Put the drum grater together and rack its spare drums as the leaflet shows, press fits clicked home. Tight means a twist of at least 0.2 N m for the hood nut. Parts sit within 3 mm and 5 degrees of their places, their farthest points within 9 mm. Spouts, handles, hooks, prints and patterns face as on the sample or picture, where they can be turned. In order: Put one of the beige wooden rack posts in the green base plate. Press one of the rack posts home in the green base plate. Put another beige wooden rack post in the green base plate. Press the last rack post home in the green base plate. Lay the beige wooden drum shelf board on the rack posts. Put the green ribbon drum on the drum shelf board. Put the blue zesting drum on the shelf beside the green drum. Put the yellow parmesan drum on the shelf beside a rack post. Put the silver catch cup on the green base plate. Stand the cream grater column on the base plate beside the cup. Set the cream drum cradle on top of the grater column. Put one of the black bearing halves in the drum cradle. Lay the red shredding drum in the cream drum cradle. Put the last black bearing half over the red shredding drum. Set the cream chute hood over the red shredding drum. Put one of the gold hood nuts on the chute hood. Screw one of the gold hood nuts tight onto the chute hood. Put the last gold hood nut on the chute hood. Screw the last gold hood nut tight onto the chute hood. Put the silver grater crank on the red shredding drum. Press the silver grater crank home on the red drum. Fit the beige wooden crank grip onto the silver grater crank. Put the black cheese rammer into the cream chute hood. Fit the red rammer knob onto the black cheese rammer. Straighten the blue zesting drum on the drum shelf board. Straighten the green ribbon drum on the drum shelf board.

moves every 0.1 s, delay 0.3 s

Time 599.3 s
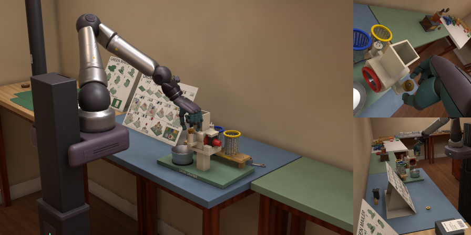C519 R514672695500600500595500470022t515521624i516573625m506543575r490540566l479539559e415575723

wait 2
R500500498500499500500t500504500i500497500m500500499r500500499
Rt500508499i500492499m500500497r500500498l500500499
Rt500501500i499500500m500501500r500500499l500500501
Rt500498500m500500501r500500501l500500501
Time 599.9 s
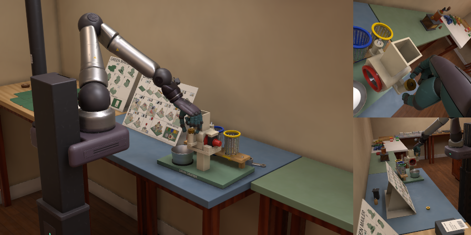C519 R514673695500600500595500470022t515521624i516573625m506543574r490540566l479539559e416574723

Rr500500501l500500501
Ri500501500
Rt500499500
hold
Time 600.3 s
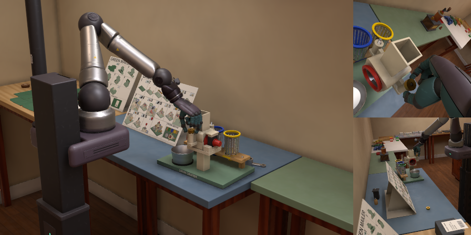C519 R514673695500600500596500470019t515523624i515572625m506544574r490540566l479539560e416574722

hold
Rt500504500i500495500
R500499498
Rt500504500i500495500
Rt500503500i500495500
Rt500503500i500495500
Rt500503500i500499500
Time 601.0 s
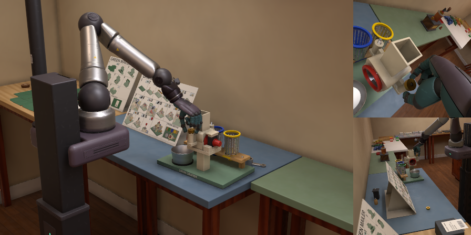C519 R514673695500600500596500470015t515525624i515568625m506543574r490540566l478539560e416574722

Rt500504500i500500499
Rt500505499i501491498
Rt502519494i504476492m500500497r500500497l500500498
Rt503532486i506464484l501500497
Rt504535483i507462480m500500497r500500497
Rt504536483m500500497r500500497l501501497
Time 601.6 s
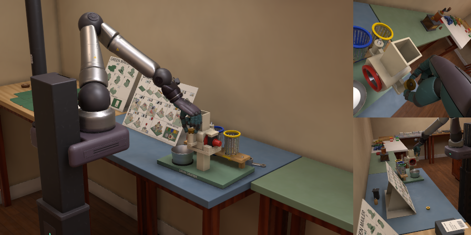C519 R514673695500600500596500470010t515529624i515566626m506543574r490540566l478539560e416574722

Ri507462481m500500497r500500497
Rt504535484m500500497r500500497l501500498
R500499498500501500500m500500497r500500497l500500498
R500500498500505500500
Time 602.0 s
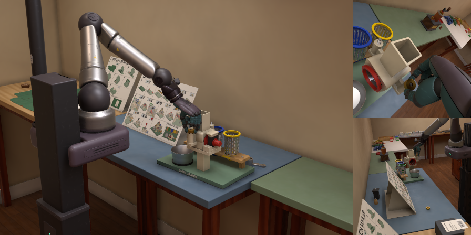C519 R514673695500600500595500470008t516531624i516564625m506544570r490540562l479540556e416574722

R500500498500508500500m500500497r500501497l500500498
R500500498500510500500
R500499498500511500500m500500497l500501498
R500499498500511500500
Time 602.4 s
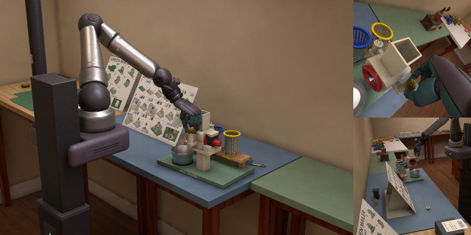C519 R514673695500600500595500468008t515531624i515564625m507544567r490540559l479540554e415577725

R500499498500511500500m500501498r499501499
R500499497500511500500
R500499497500511500500e494528513
R499499497500511500500t508535483r500502499l500501499
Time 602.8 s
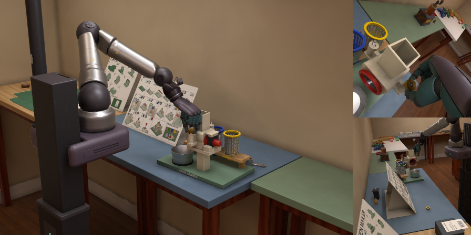C519 R514673695500600500590500457008t513531624i515564625m507544563r490541557l478541552e411586730

R499499497500511500500
R499499497500511500500
R499499498500510501500
R500499498500508501500
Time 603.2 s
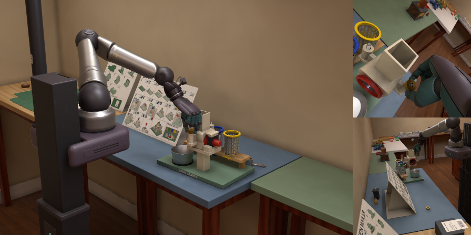C519 R514673695500600500584500446008t512531624i515564625m507545563r490543556l478542551e409595734

Rt510535483
R499499497500504500500
R499499497500504500500
R499500498500504500500
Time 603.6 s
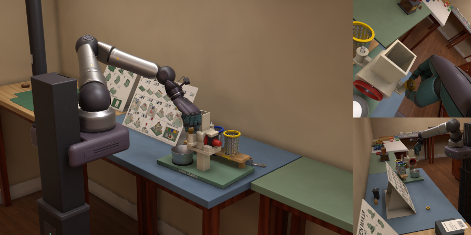C519 R514673695500600500578500438008t512531624i515563625m507545563r490543556l478542551e409600736

R500500498500504500500
R500500498500504500500
R500499498501504500500
R500499498501504501500t510536483i507464482
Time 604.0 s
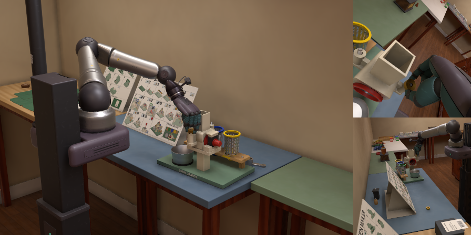C519 R514673695500600499576499435009t513531624i515563625m507545563r490543556l478542551e409602737

R500499498500504501500
R500499498500504500500
R499500498500505500500
R499500498500507500500
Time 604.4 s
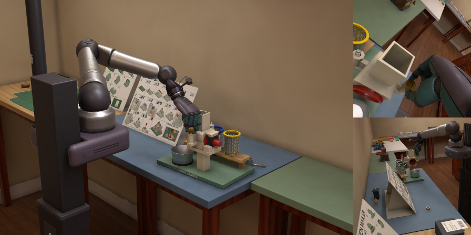C519 R514673695500600500573500432009t513530624i516563625m507545563r490543556l478542551e410603737

R500500498500510500500
R500499499500511500500
R500499499501511500500t512536483
R500499498501511500500e504515505
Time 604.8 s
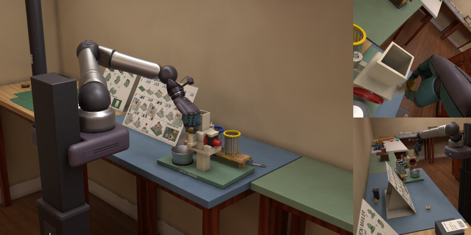C519 R514673695500600499569499428009t513530624i516563625m507545563r490543556l478542551e410606738

R499500498500510501500
R500500498500508501500
R500499499500506501500
R500499499500505500500
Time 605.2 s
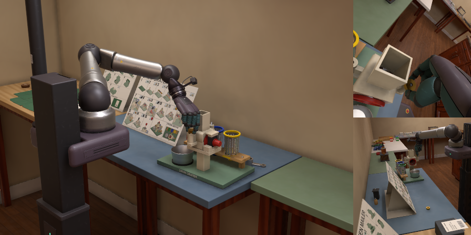C519 R514673695500600500560500420009t513530624i516563625m507545563r490543556l478542551e411610740

R500500499500504500500
R500500499500504500500
R500500499501505500500
R500499499501507500500t511537482i507465482
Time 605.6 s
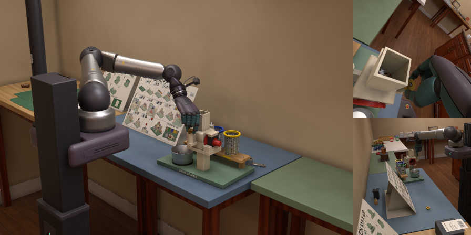C519 R514673695500600499555500416009t514530624i516563625m507545563r490543556l478542551e412612740

R500499499501509500500
R500500499500511500500
R500500499500511500500
R500500499500511500500
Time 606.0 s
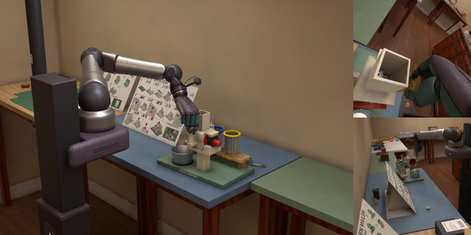C519 R514673695500600500550500413009t514530624i515563625m507545563r490543556l478542551e413613741

R500499498500510500500
R500500498500500500500
hold
hold
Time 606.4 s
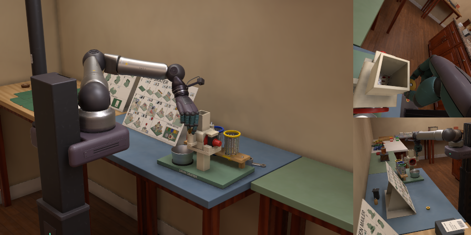C519 R514673695500600500540500408009t514530624i515563625m507545562r490543556l478542551e415615741

hold
hold
hold
hold
